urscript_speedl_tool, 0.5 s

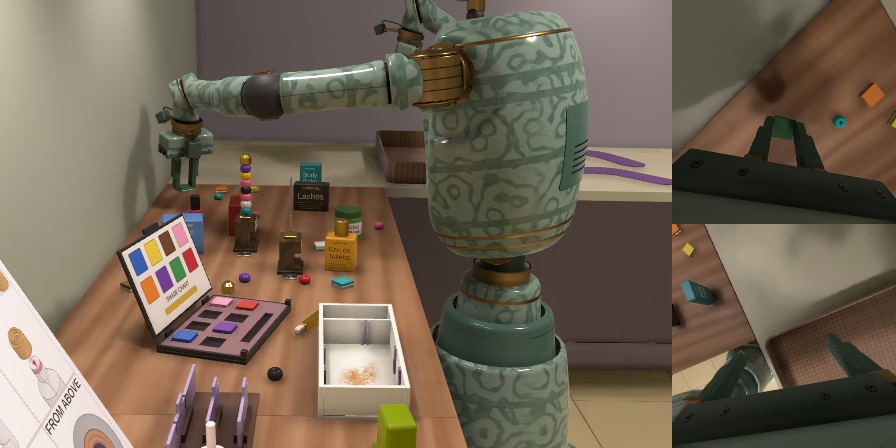R 157 261 2133, -26 97 4, 16 0 99, 110. L -335 443 1795, -10 98 14, 81 0 59, 28. Base. Camera 499, 1 28 96, 100 -2 0

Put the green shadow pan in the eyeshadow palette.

speedl(in_tool([0.000, 0.000, 0.000, 0.00, 0.00, 0.00]), a=5) # right
rq_move(0) # right
speedl(in_tool([-0.084, -0.039, -0.171, 0.03, 0.00, -0.11]), a=5) # left
rq_move(202) # left
set_base([0.000, 0.000, 0.000])
